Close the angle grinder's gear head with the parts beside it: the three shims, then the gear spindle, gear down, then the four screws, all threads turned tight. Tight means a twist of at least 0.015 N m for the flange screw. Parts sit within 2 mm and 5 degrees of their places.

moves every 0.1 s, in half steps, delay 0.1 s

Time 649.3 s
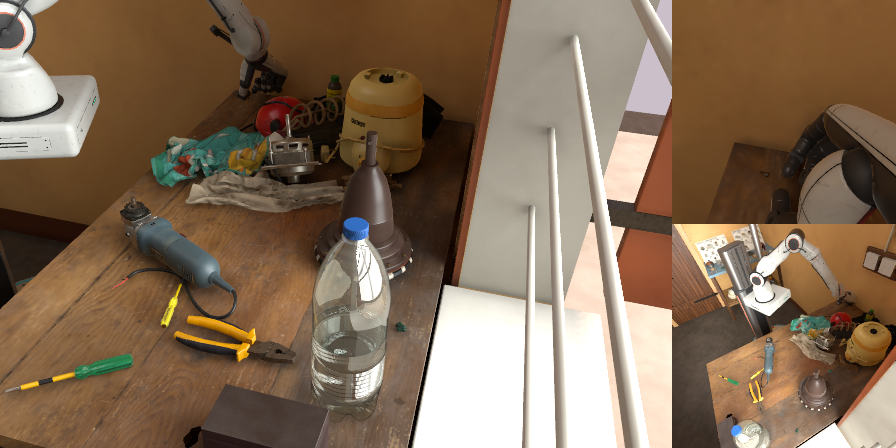C535 R442683683471594519551498586006t525547655i525586657m509562605r486557594l470556585e394546602

R486508515502506499500
R492502506502504499500
hold
hold
hold
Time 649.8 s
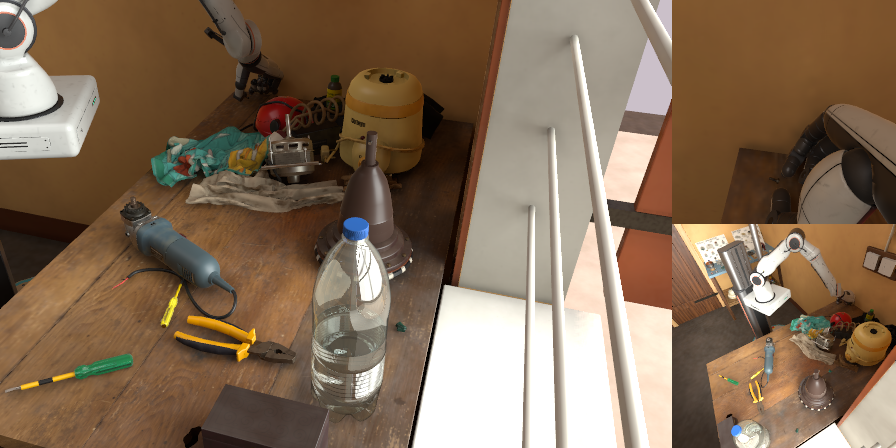C535 R441685685473594521553497584006t525547655i525586657m509562605r486557594l470556585e393546604

hold
R500500502
R503500507
R502500509
R499496498
hold
Ri500502500
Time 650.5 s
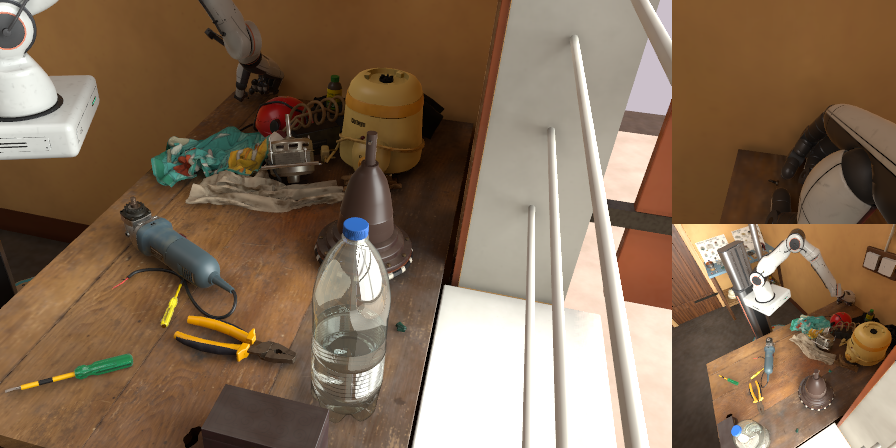C535 R441685686473594522554496584005t525547655i525585657m509562605r486557594l470556585e393547604

hold
hold
hold
R496496499502504499500t500502499i499500500
R495494497505510495500t500504498i500497499m500500499r500500498l500500499
R494494499508514494500t501506498i501495498m500499495r500500496l501500496
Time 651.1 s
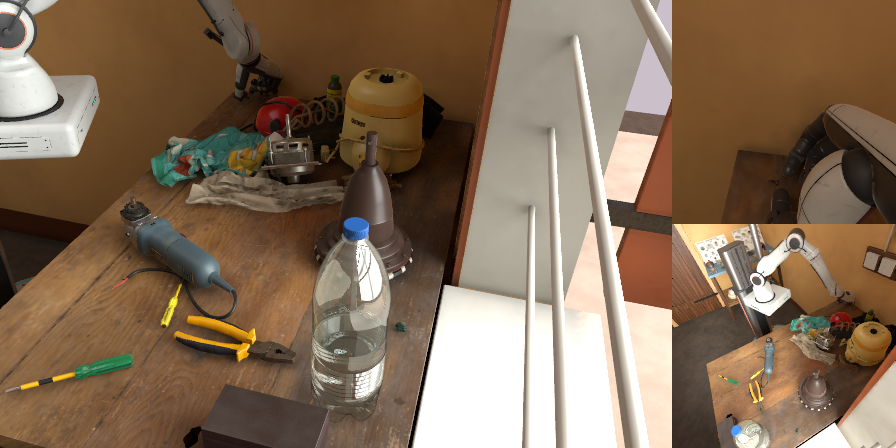C535 R441684686475594524557494582003t525549654i525585656m509562605r486557593l470556584e392546604

R495498503510518492500t501507497i501494497r500500496l501501496
R497500505511518490500t500499501i500501501m499500502r500500502l500500502
R497500503510516492500m500500503r500500503l500500503
R499504504508512494500m500500503r500500503
R499506504505508495500m500501502l500500501
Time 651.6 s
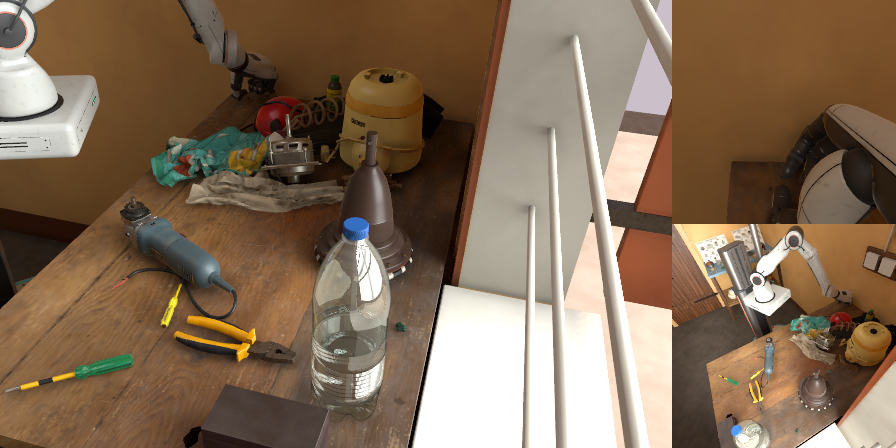C535 R441684688486592536567483572001t525550654i526584656m509561604r486557593l470556584e390545605

R498504501
R500500500500502500500
hold
hold
R499496498
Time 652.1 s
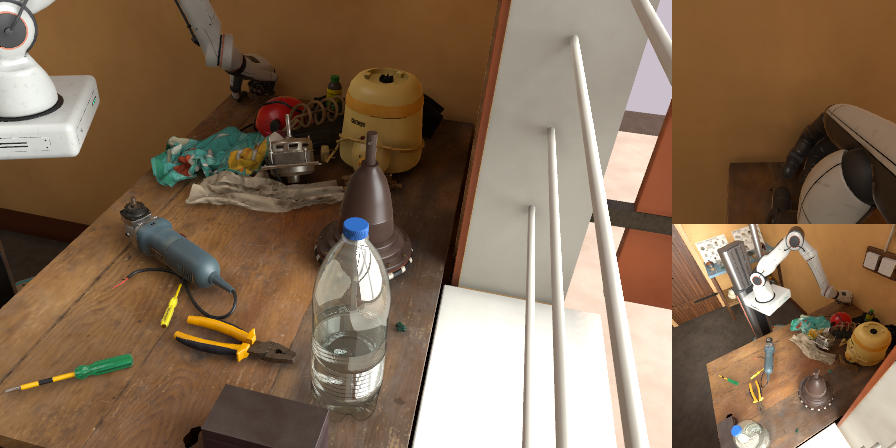C535 R441685688487592537569482570002t525550654i526584656m509562605r486557594l469556585e390545606

hold
R499496498
R499496498
hold
R499496498
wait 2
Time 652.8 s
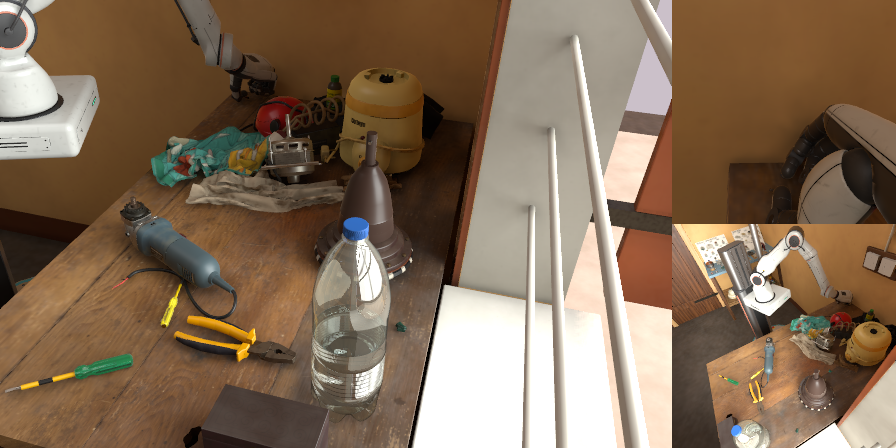C535 R441685688487592537569482570002t525550654i526584656m509562605r486557594l469556585e390545606

R500500500
hold
R500500500
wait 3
R499498498
R499502498
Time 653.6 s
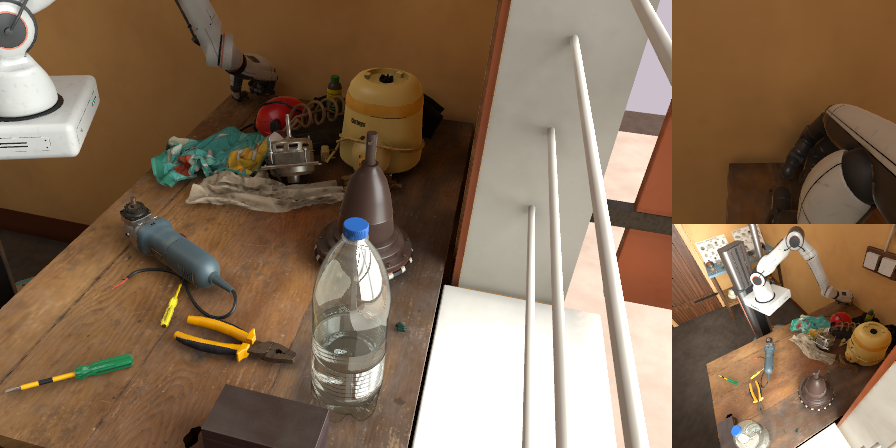C535 R441685689487592537569482570002t525550654i526584656m509562605r486557594l469556585e390545606

R499504498
R498504500
R498502500500500498500
R499504498
R499504498
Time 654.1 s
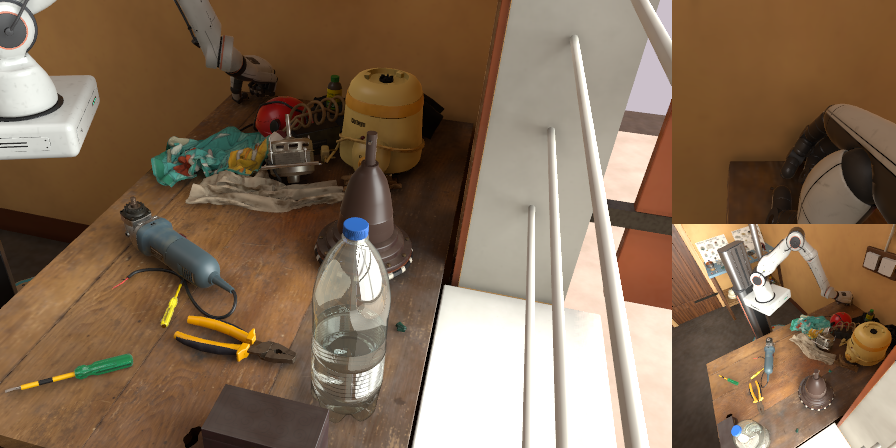C535 R441687689488592537569481570002t525550654i526584656m509562605r486557594l469556585e390546607

R499504498
R499502498
R499498498
Rt499499501
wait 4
Rt500501500i500499500
Rt500505500i500495500
hold
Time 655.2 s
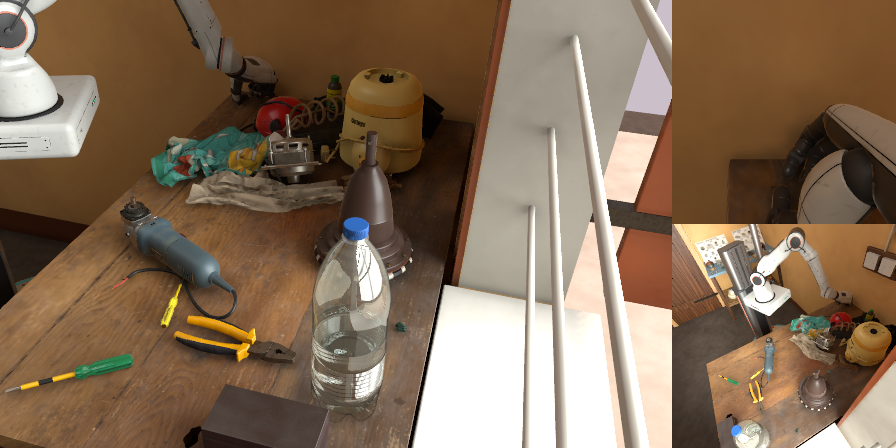C535 R441687688488592537569481570001t525550654i526584657m509562605r486557594l469556585e391547607

Ri500495500
Rt500503500i501495500
Ri501495500
Rt500503500i501496500
Rt500499500i500499499
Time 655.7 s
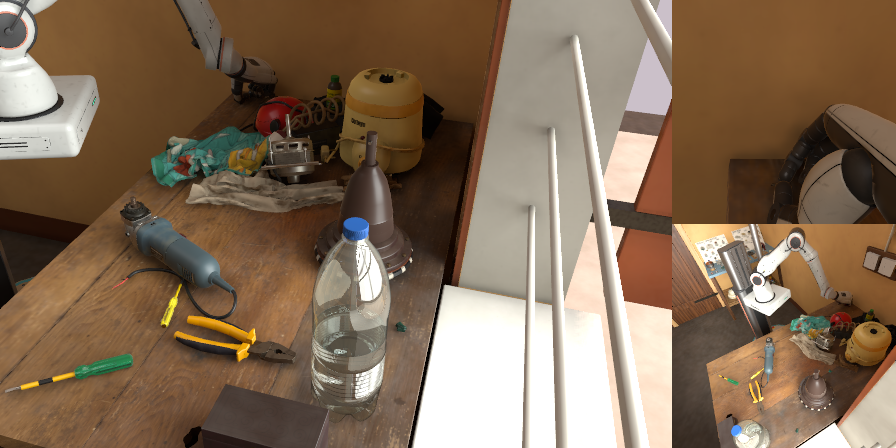C535 R441688689488592537569481570000t525556655i527577657m509562605r486557594l469556585e391547607

Rt500502498i500497497m500500498r500500498l501500498
Rt500503498i500496497m500499495r500500496l501501496
Rr500500496
R499498498m500500495r500500496l501501496
R499496485497498503500m500500495r500500496l500501497
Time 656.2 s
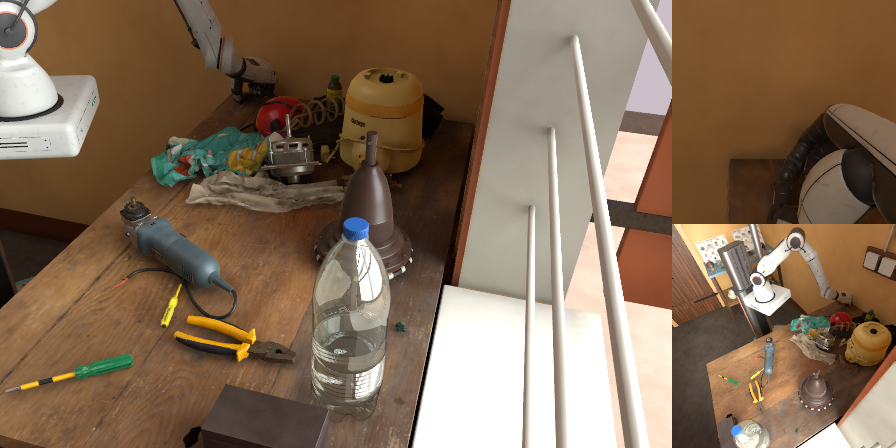C535 R441688689488592537569481570000t525555655i526576656m509561601r486557590l470557581e391547607

R499492471492494508500m500500496r500501496l500501497
R504492466487490511500m500500496r500501496l500501497
R511494470487486513500m500500496r500501496l500501497
R515496473487486511500
R512498474488488509500m500501497r499502498l500500498
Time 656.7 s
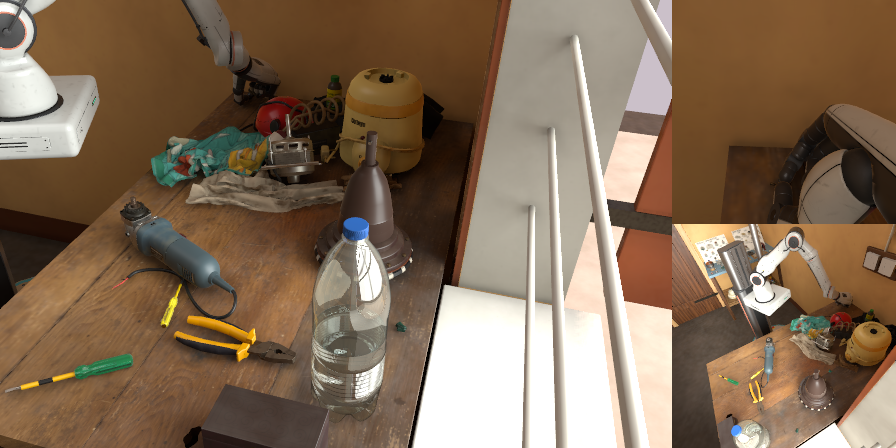C535 R442687681477594527564494577000t524555655i526576656m509562594r486558583l469559576e393545602

R508498481492492506500
hold
hold
hold
hold
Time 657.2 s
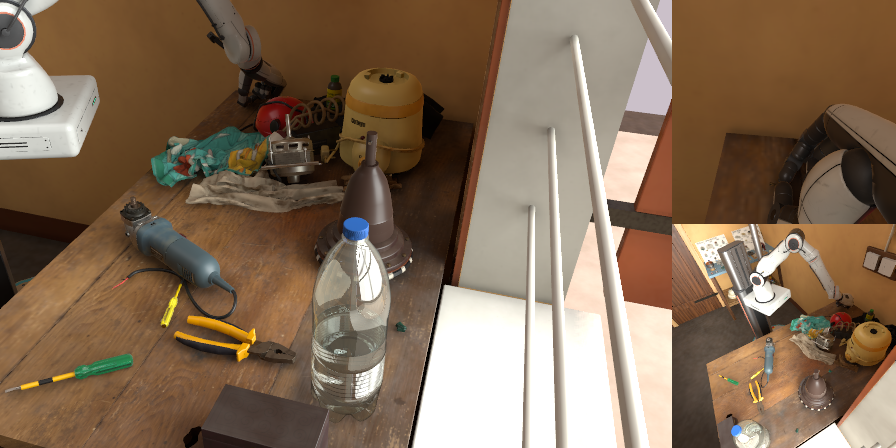C535 R444687678472594521560500580000t524555655i526576656m509563591r485560582l469559574e394546601

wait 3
R499500498
hold
R498502500
R498502500
R499502498
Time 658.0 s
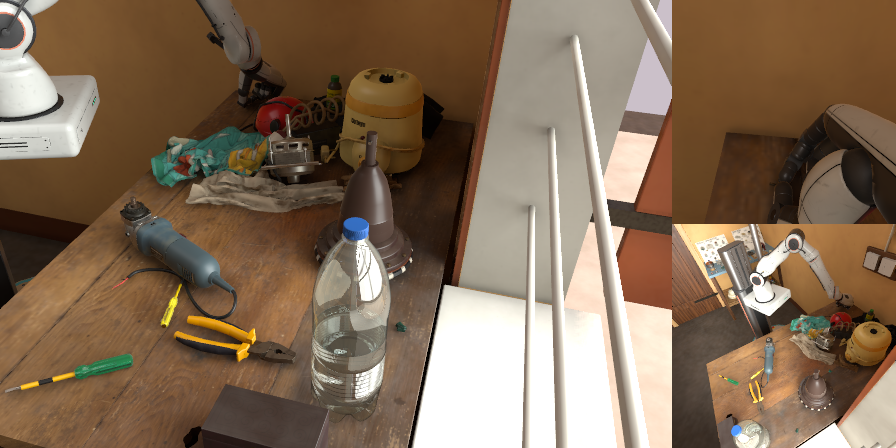C535 R443688678473594521560500580000t524555655i526576656m509563591r485560582l469559574e394547602

R499498498
Rt501504498i501498499m500501500r500501499
hold
hold
hold
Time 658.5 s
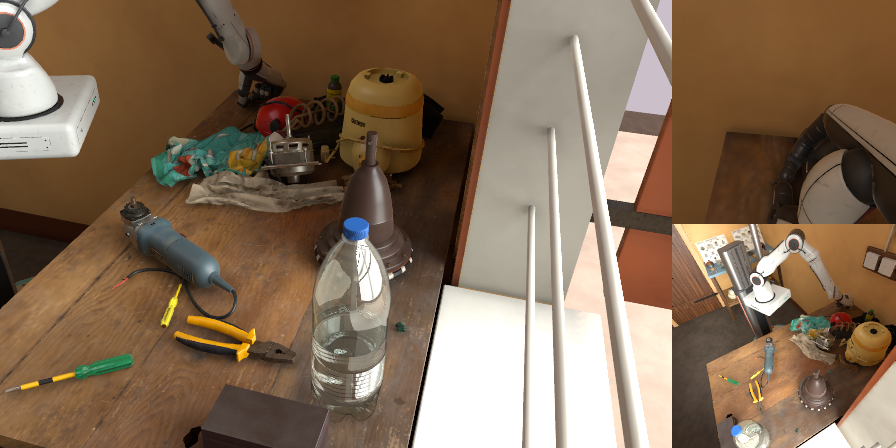C535 R443688678473594521560500580000t525556654i527576657m509563591r486560581l469559574e394547602

hold
hold
Rt500501500i500499500
Rt500499500i500501500
Rt500498500
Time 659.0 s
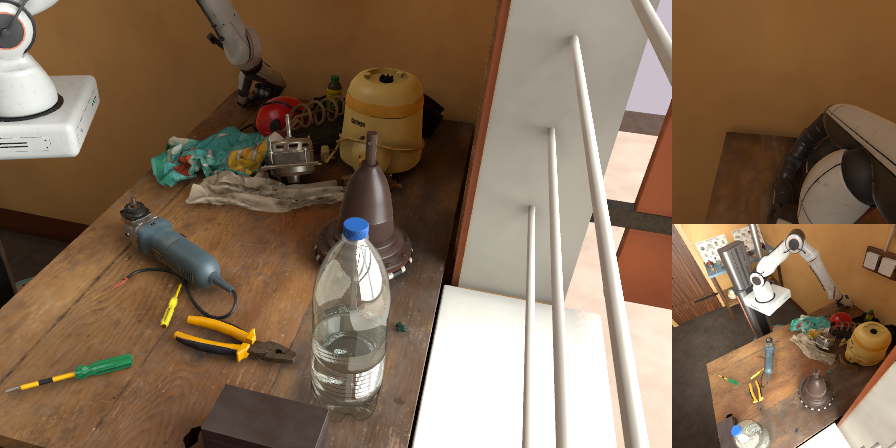C535 R443688678473594521560500580000t525556654i527577657m509564591r486560581l469559574e394547602

Rt500497500i500502500
Rt500493500i499508500m500499506r500498504l501498503
Ri499508500m500498510r500498506l501498505
Ri499506500m499499510r500499506l500499505
Rt500498500i499502500m499500507r500500505l500499503
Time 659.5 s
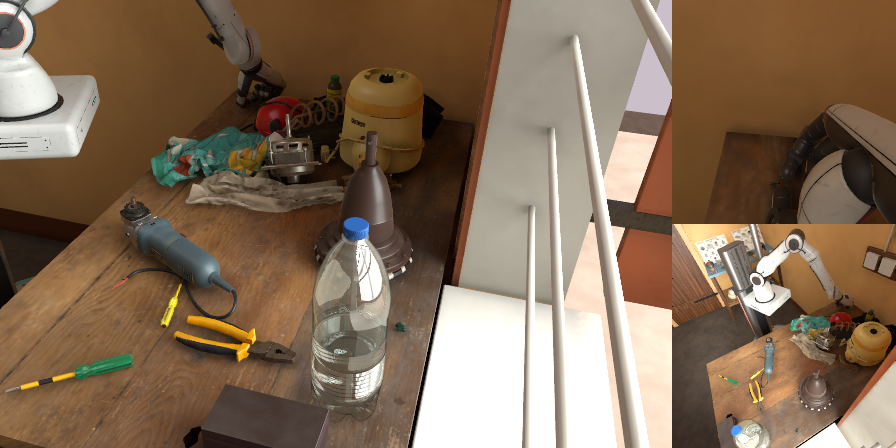C535 R443688678473594521560500580003t525549654i526585657m509562599r486558586l469557578e394547601

Rl500500502
Rm500500502r500500503l501500502
Rm500500502r500500503l501500502
Rl501500502
Rr500499502l500500502
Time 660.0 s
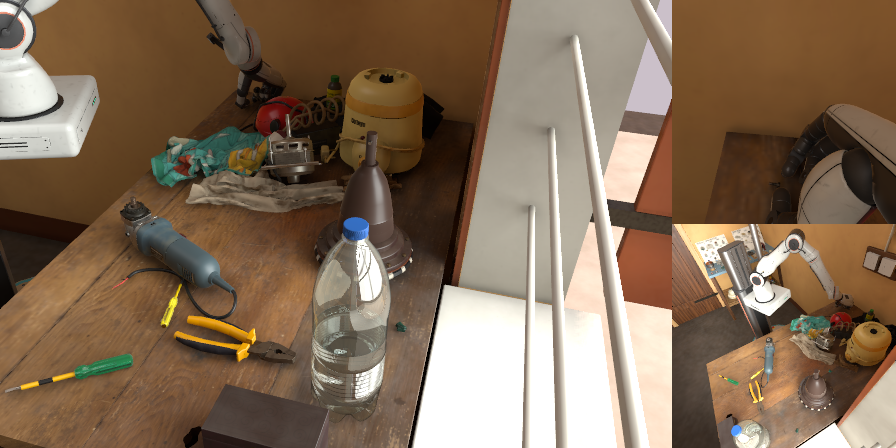C535 R443688678473594521560500580006t525547654i525586657m509561605r486558592l470556582e394547602

Rl500500502
R499496498r500499501
R503488495l501499501
R508480492
R508484492
hold
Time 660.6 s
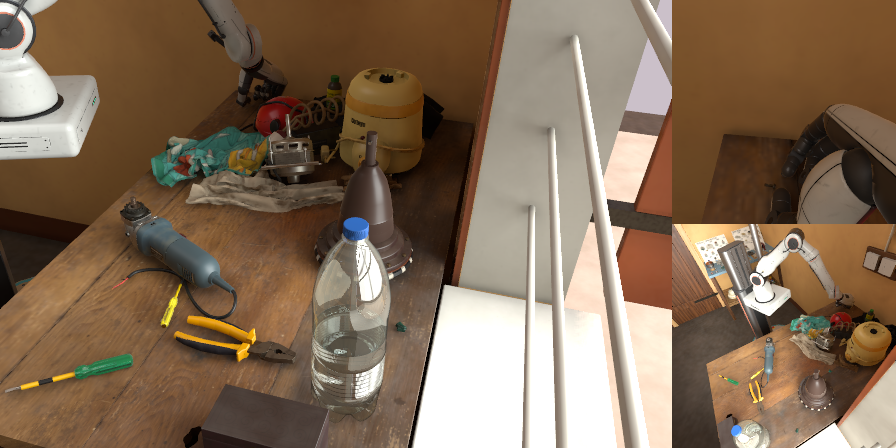C535 R445685677473594521560500580006t525547654i525586657m509561605r486557594l470555585e394545600

hold
hold
R496496501498492500500
R495496505498484500500
R495496505500480500500
R493498504502478500500
